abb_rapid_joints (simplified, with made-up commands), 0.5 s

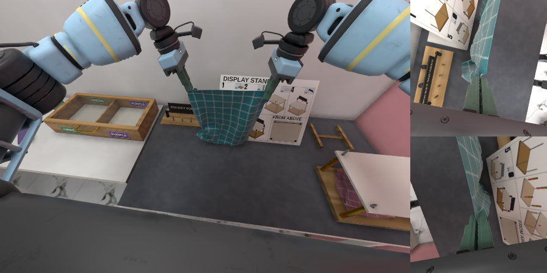R joints 116 24 -86 70 101 -94 -43, 577 -129 1112, -1 14 -99, 100 1 -1, 2. L joints 112 29 -79 73 104 -89 -43, 579 127 1118, 0 -35 -94, -100 -1 0, 2. Torso joints 473. Base. Head 8 50. Camera 145 11 1389, 64 9 -77, 14 -99 0
T_ROB_R: MoveAbsJ [116.4,23.7,-86.1,69.9,101.1,-94.2,-42.7], v10, fine, tool0;
T_ROB_R: g_MoveTo 1.7;
T_ROB_L: MoveAbsJ [111.6,28.7,-78.6,72.5,103.8,-89.3,-43.4], v10, fine, tool0;
T_ROB_L: g_MoveTo 1.5;
Set_torso [473.1];
Set_base [0.0,0.0,0.0];
Set_head [8.0,49.9];

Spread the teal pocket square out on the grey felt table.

T_ROB_R: MoveAbsJ [110.8,33.7,-89.0,95.5,97.1,-86.6,-28.3], v300, fine, tool0;
T_ROB_R: g_MoveTo 0.0;
T_ROB_L: MoveAbsJ [104.1,40.0,-81.1,98.8,99.2,-80.2,-31.3], v300, fine, tool0;
T_ROB_L: g_MoveTo 0.0;
Set_base [0.0,-0.1,0.0];
